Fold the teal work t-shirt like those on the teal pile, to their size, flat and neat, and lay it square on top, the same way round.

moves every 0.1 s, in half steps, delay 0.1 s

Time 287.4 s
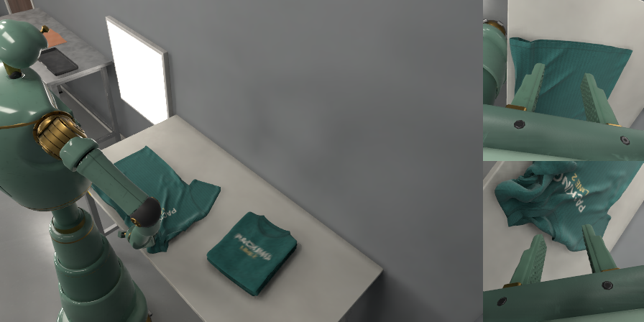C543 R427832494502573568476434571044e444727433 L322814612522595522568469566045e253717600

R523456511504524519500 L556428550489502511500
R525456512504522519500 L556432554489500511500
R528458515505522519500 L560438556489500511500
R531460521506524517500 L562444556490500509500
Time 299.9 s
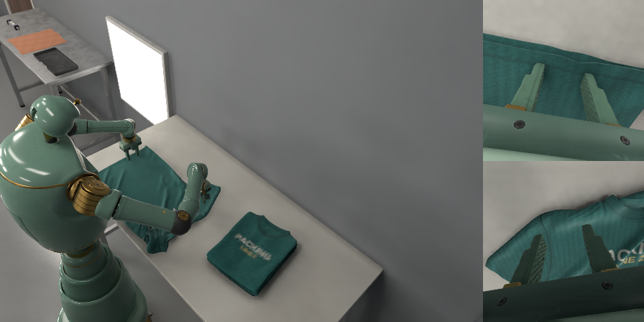C543 R472844538500600500428500430044e462784467 L372873646500600500572500569045e309798617

hold
L498502499
hold
L498504499
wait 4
L498506499500500500495
hold
L498504499
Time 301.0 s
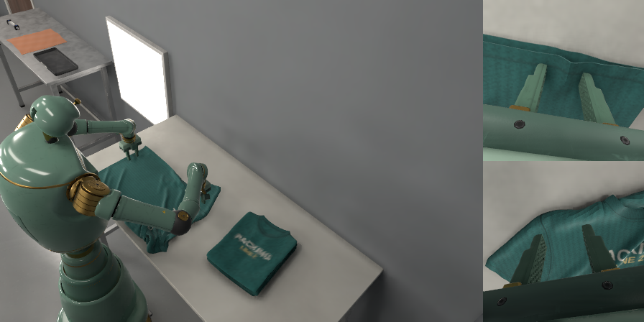C543 R472844538500600500428500430044e462784467 L372873646500600500572500569040e309798617

hold
L500504500500500500495
hold
L498504499500500500494
hold
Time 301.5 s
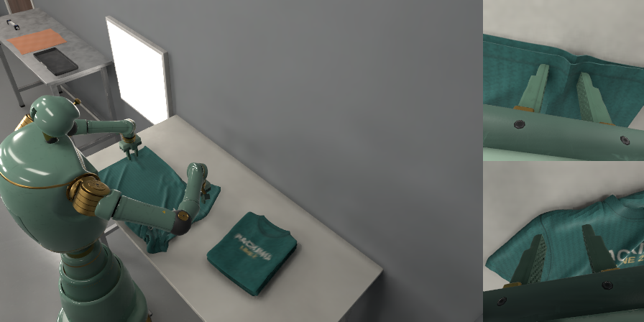C543 R472844538500600500428500430044e462784467 L372873646500600500572500569035e309798617

L498506499500500500495
hold
L500504500500500500495
hold
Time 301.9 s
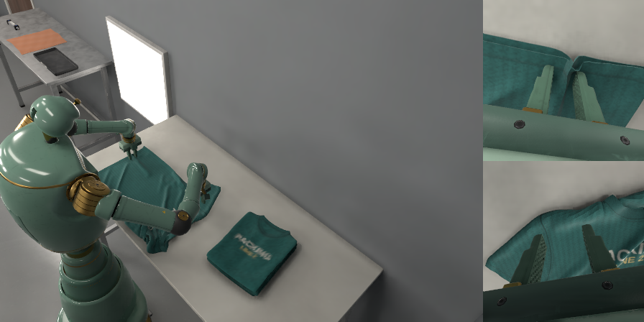C543 R472844538500600500428500430044e462784467 L372873646500600500572500569025e309798617

L500504500500500500494
hold
L498504499500500500495
hold
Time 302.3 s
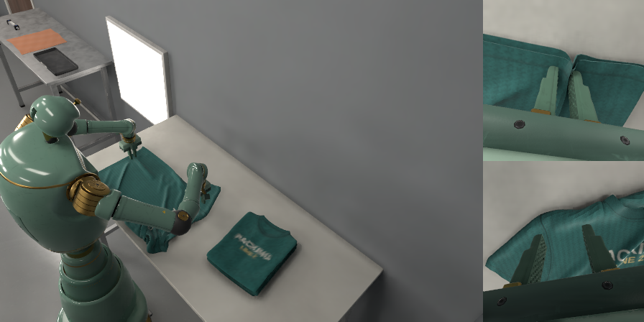C543 R472844538500600500428500430044e462784467 L372873646500600500572500570015e309798617

L498506499500500500497
hold
L498504499
hold
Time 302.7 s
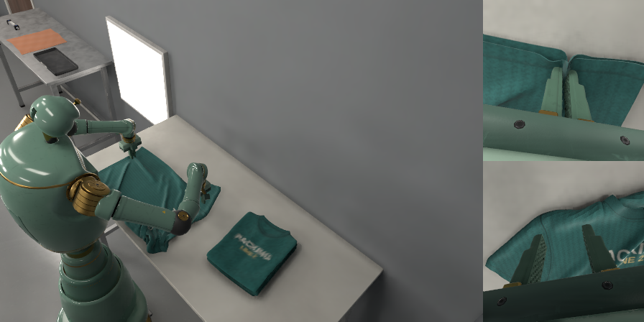C543 R472844538500600500428500430044e462783467 L372873646500600500572500570005e309798617

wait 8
L498506499
hold
L498504499
hold
hold
hold
hold
hold
hold
L500506500
hold
L498504499
hold
hold
hold
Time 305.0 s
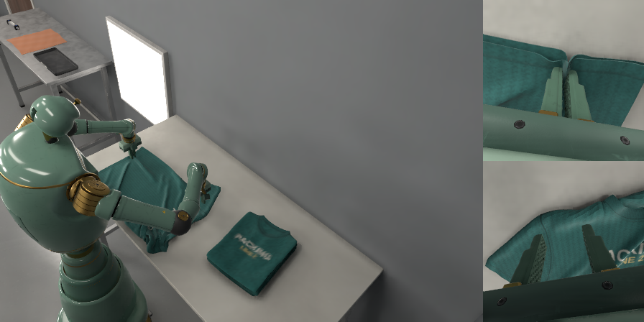C543 R472844538500600500428500430044e462784467 L372873646500600500572500570005e309798617

hold
hold
hold
hold
hold
hold
L498506499
hold
L498504499
hold
hold
hold
hold
hold
hold
L498506499
hold
L498504499
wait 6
L498506499
hold
L498504499
hold
hold
R497502501
R494504504
